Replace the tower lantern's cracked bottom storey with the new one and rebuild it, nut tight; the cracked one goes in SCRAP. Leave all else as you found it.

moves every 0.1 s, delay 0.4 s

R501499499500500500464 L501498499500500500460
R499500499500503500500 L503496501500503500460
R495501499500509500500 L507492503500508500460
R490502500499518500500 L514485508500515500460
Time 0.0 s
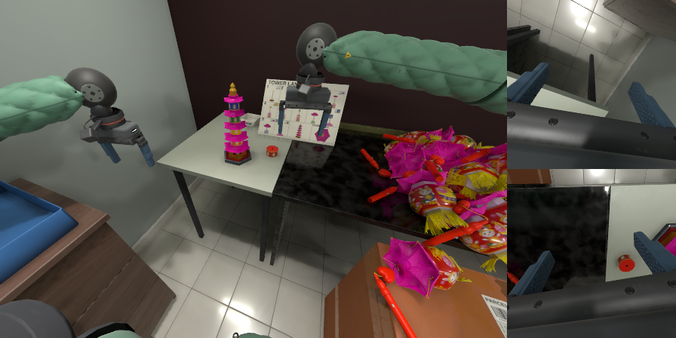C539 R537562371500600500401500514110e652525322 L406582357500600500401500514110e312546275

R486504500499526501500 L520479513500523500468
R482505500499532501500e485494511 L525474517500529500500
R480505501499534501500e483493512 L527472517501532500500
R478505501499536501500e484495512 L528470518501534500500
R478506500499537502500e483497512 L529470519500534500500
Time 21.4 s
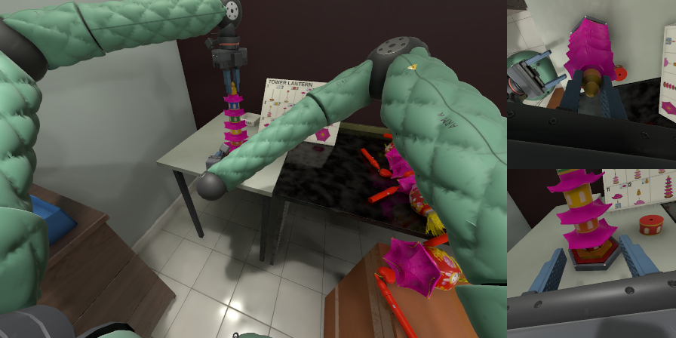C539 R479593390514514598599500485074e575516353 L481545418501600500555500583025e377505347

L501498498499447500500e507489499
L501498498499446500500
L501498498499447500500e508490499
L501498499499446499500
L501498498500446499500e508489498
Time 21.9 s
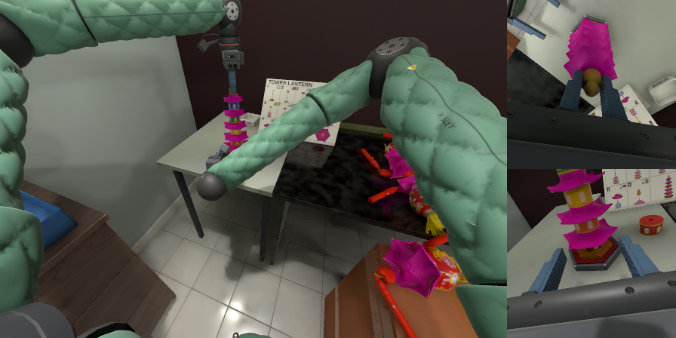C539 R479593390514514598599500485074e575516353 L481545418500600501459499591025e378497344

L501498498500446499500
L501498498500446499500e509488498
L501498499500447499500
L501498499500446499500e510487497
L501498499500446499500
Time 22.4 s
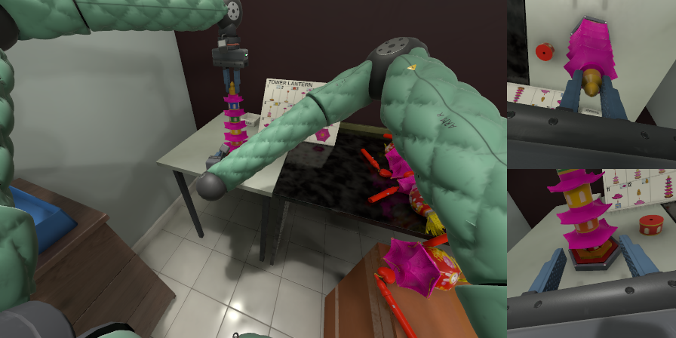C539 R479593390514514598599500485074e575516353 L481545418500600500401499513025e380489341

L501498498500447500500e512486497
L501498499500447500500
L501498499501446500500e514484495
L501498499500446500500
L501498499500449500500e516484496
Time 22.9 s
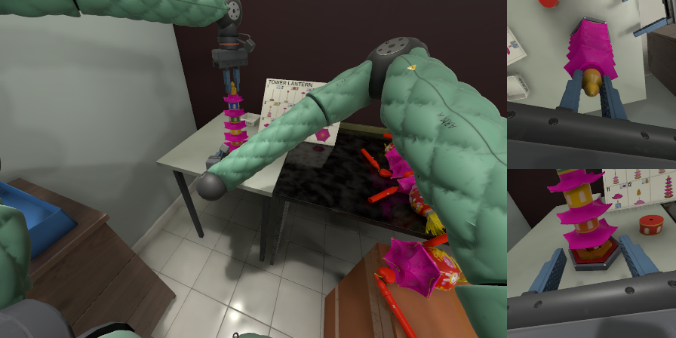C539 R479593390514514598599500485074e575516353 L481545418500600500436500423025e384480337

L500498499500465500500
L501498498500486501500
hold
hold
hold
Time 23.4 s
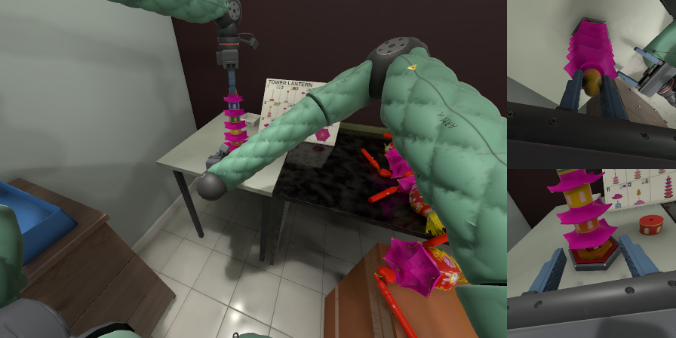C539 R479593390514514598599500485074e575516353 L481545418501600500529500404025e390470332

L501498499500500500512
hold
hold
hold
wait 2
L500499498501507500500
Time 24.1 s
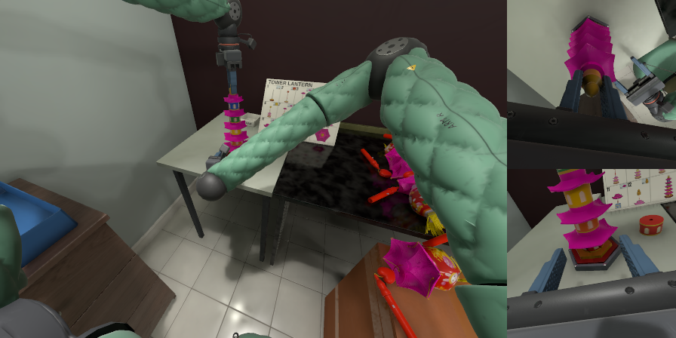C539 R479593390514514598599500485074e575516353 L481545418500600499534499406025e390469331

L500499498501527500500
L500498499500545500500e494522515
L501499499500552500500
L502499499500554500500e494524516
L501499499500553500500
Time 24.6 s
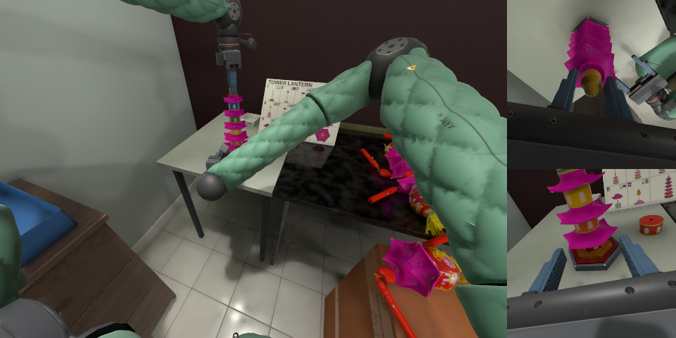C539 R479593390514514598599500485074e575516353 L480545418500600500516500401037e388472333

L502497498500553501500e496522514
L501498498500553501500
L501499499500554500500e497521513
L501499499500553500500
L501498498500552500500e498520512
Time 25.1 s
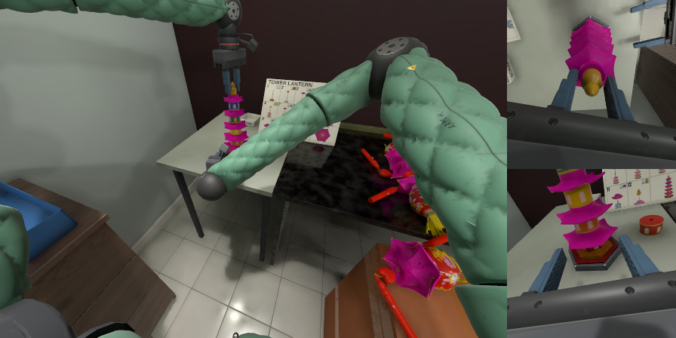C539 R479593390514515598599500485074e575516353 L481545418500600500425500434037e383482338

L501499498500554500500
L501498499501553500500e500519511
L501499499500552500500
L501498499500553500500e501517510
L501499499500554500500
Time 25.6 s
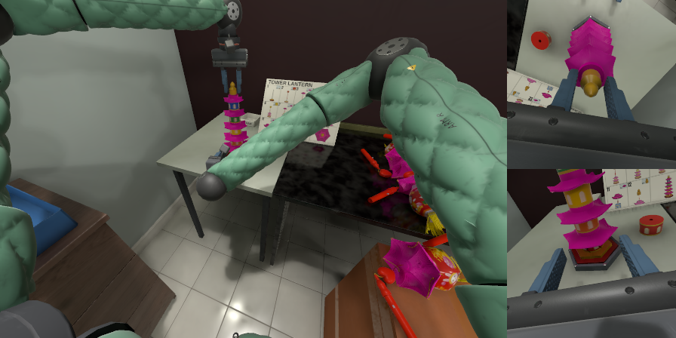C539 R479593390514514598599500485074e575516353 L481545418500600500404500530037e379492342

L501498498501552500500e501517510
L501499498501554500500
L501498498500553501500e503515509
L501499499500553501500
L502498499500553500500e503515509
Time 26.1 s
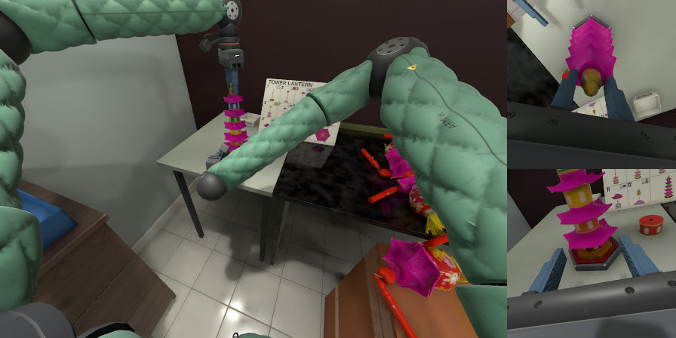C539 R479593390514514598599500485074e575516353 L481545418501600500475500597037e377500345

L501499499500553500500
L500498498501553500500e502516508
L500499498501554500500e503514507
L501498499500546500500
L501499499500526500500
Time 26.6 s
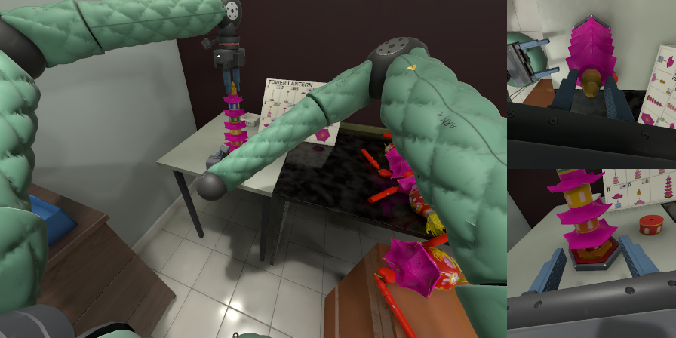C539 R479593390514514598599500485074e575516353 L481545418500600500569500573037e377507348

hold
hold
L501498498500499500463
hold
hold
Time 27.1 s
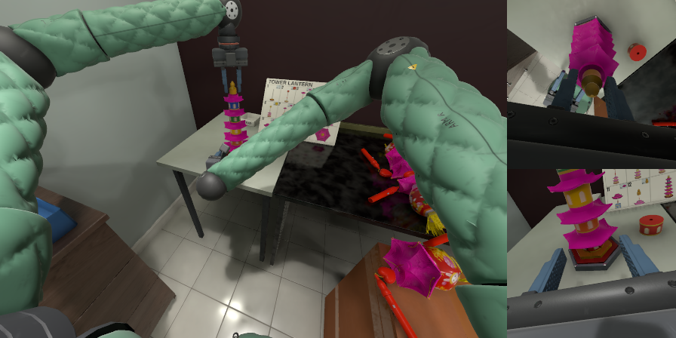C539 R479593390514514598599500485074e575516352 L481545418500600500599500517037e377511350

hold
hold
L501498499500484500500e504498502
L501498499500462500500
L501498499500450500500e504492499
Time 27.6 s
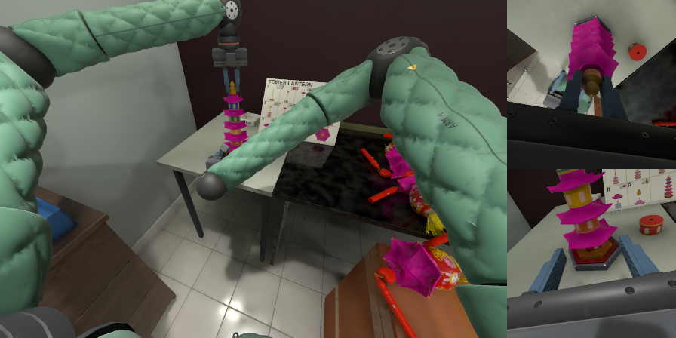C539 R479593390514514598599500485074e575516353 L481545418500600500598500517025e377511350

L501498499500446500500
L501498499500446500500e505491499
L501498499500447500500
L501498498500447500500e505491499
L501498498500447500500
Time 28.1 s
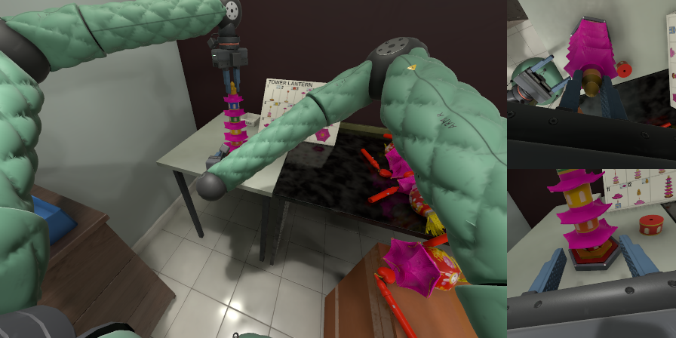C539 R479593390514514598599500485074e575516353 L481545418501600500566500575025e377506348

L500498499500447500500e506490499
L501498499499447500500
L501498498499447500500e507490499
L501498498500446500500
L501498498500446500500e507489498
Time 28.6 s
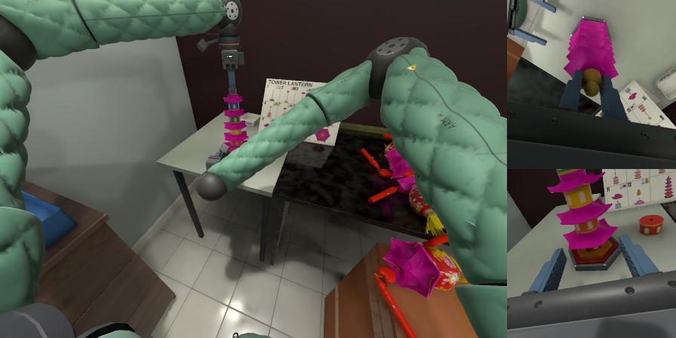C539 R479593390514514598599500485074e575516353 L481545418500600501471500596025e378499345

L500498498500446500500
L501498499500446500500e508488497
L501498499500447499500
L501498498500446500500e510487497
L501498498500448500500e511486497
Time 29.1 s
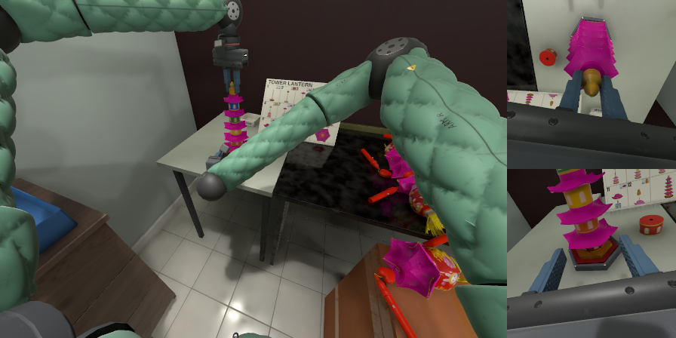C539 R479593390514514598599500485074e575516353 L481545418500600501403500525025e379492342

L501498498500447499500e510487497
L501498499500447499500
L501498499500447500500e513486497
L501498498500447500500
L501498498500447500500e515484496
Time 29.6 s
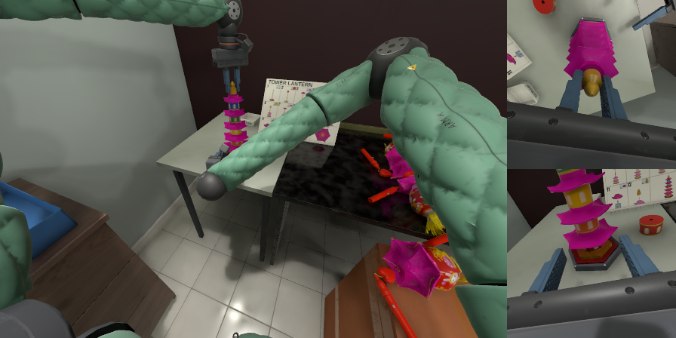C539 R479593390514514598599500485074e575516353 L481545418500600500428500431025e383482337

L501498499500447500500
L501495499500462500500
L501492498500485500500
L501492499
hold
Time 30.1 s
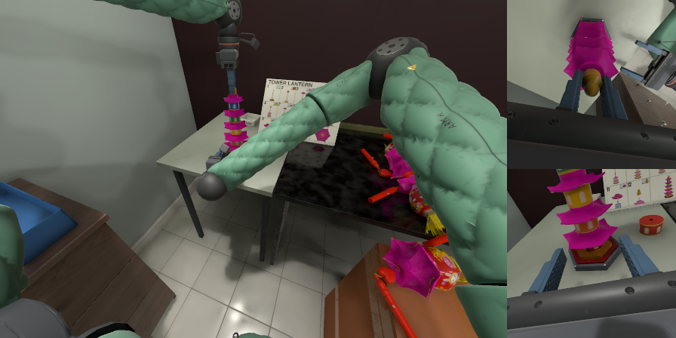C539 R479593390514514598599500485074e575516353 L481545418500600500521500402025e388472332

hold
L500491498501501500500e505500503
L496484498501504500500
L487485496500511500500
L476492495499518501500e477522505
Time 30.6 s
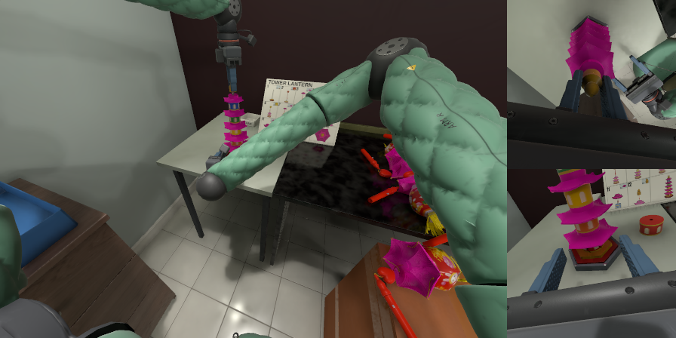C539 R479593390514514598599500485074e575516353 L481543418500600499533499406025e389470331

L465496494500527500500e464533506
L458500493500532500500
L456500492500534500500
L456499491500536501500
L457499491500536501500e469524491
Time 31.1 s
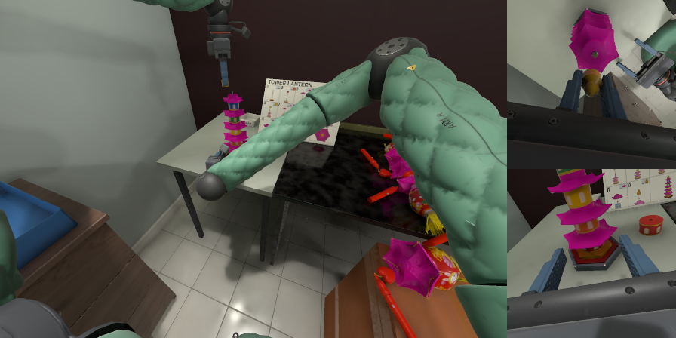C539 R479593390514514598599500485074e575516353 L470538416500600500506500400025e377476329

L456500491500536501500e470524489
L459504492500536501500e472526491
R500499500e496500500 L462509494500536500500e475526493
R500500506e490491498 L468515495500536500500e478526495
R500501513e484483496 L474521495500536501500e482526497
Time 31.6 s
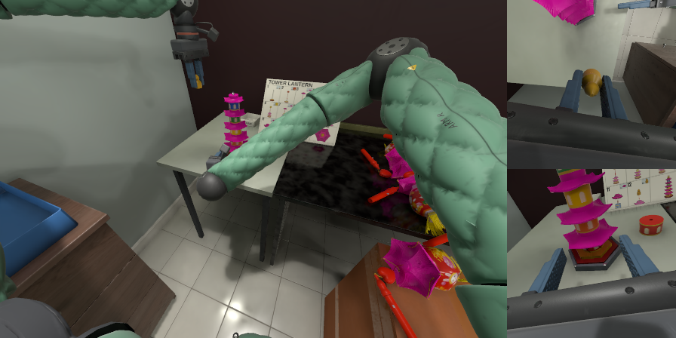C539 R480593390514514598599500485074e576516353 L446539412500600500443500418025e357489322

R500503524e478478494 L480528495500537501500e485526500
R500506532e482487496 L486532496500536500500e488525501
R502505536500500500500e493501501 L491539497500535500500e491525504
R505505534e501509503 L497543498500535500500e494524507
R506503529e502510504 L500547499500536501500e496524508
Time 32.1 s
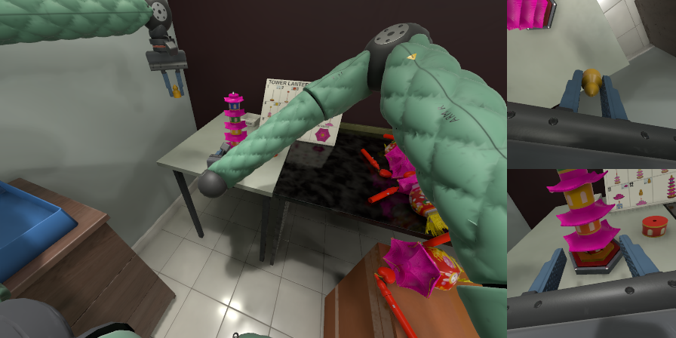C539 R479595396514514598599500485074e570508351 L429550410500600500404500473025e344503316

R504501521e501509503 L501548499501536500500e497524509
R503500518 L500549498500536500500e498523509
R503501517 L500549498500535500500e499522509
R504501516 L501550498501536500500e500521509
R503501512 L501549499501536500500e501522510
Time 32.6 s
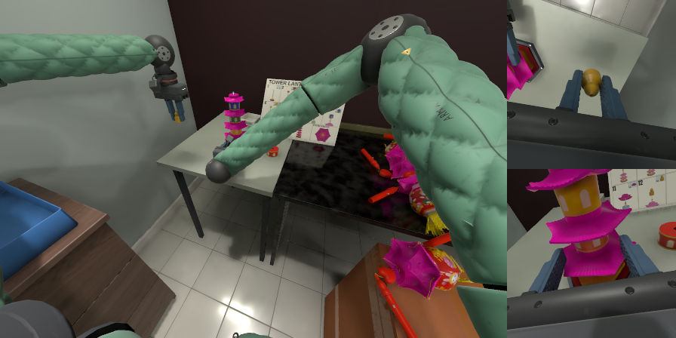C539 R481598414515514598599500485074e569508350 L427575409500600500409500540025e339515317

R502499507 L501548499500535500500e502522511
L501546499500533500500e503520511
L501535499501525500500e504513509
L501525498500516500500
L501515498500508500500
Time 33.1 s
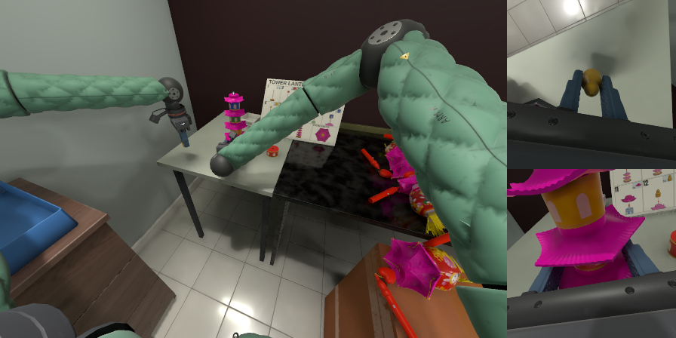C539 R482599421515514598599500485074e570510351 L427603409500600500454500589025e338526321

L501510499
L500505499
hold
L501498499
hold
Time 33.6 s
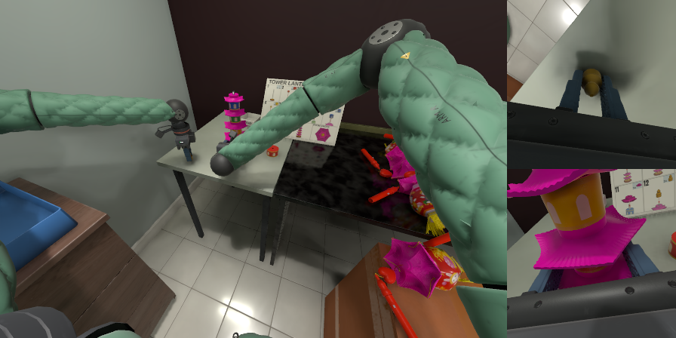C539 R482598421514514598599500485074e570509351 L427617409500600500480500598025e339530323

R501499499500500500460 L501498499500500500519
R501499499500500500460
R500498499500500500460
R500498499500500500460
R501497499500500500490 L500497499
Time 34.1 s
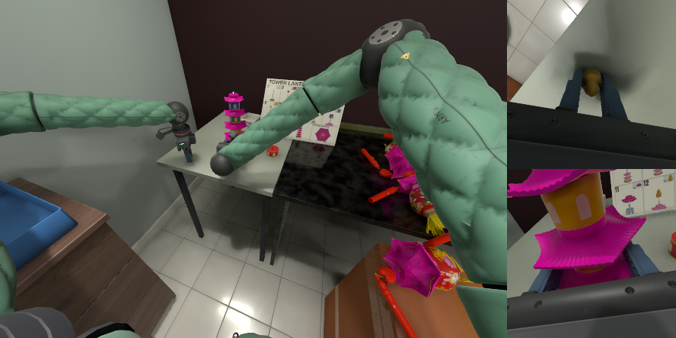C539 R482599421514514598599500485073e570509351 L427617409500600500480500598033e339531323

R501494499500500500490 L501491499
R501489499501500500490 L501483499
R501484498 L501473499
R501480498500500500500 L501467499e502491500
R501481499 L501470499e503491501
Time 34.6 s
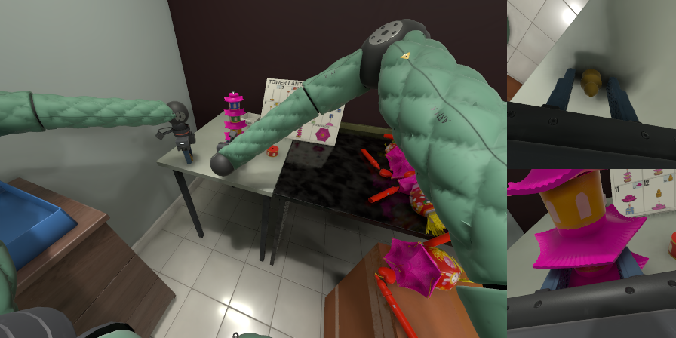C539 R482598421514515598599500485052e571509351 L427616409500600500480500598044e339530322

R501486499 L500478499e503494502
R500493499 L500489499
hold
hold
R501498499
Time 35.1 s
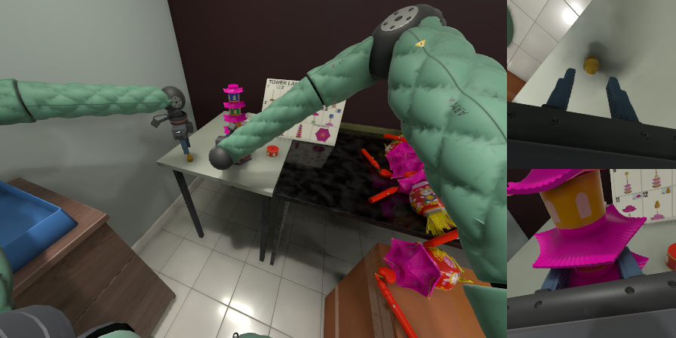C539 R482590421514514598599500486052e573504349 L427602409500600500480500598044e338526321

hold
hold
hold
R501497499
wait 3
R501492498 L500497499500503501534
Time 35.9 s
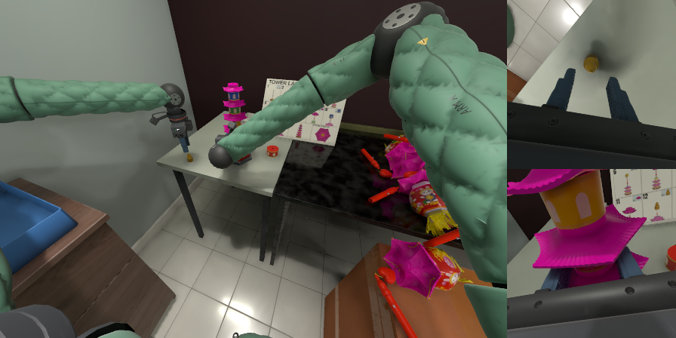C539 R482590421514514598599500485052e573504349 L427602409500600500480500598044e338526320

R501485498e499495498 L500497499500506502500
R501475499e501488495 L499495498500510503500
R501466499e503485493 L498494498500514504500
R501456499e506481491 L498494498500517505500
R501449499e508478488 L498494499500518505500
R501446499e508476486 L498494500501518505500
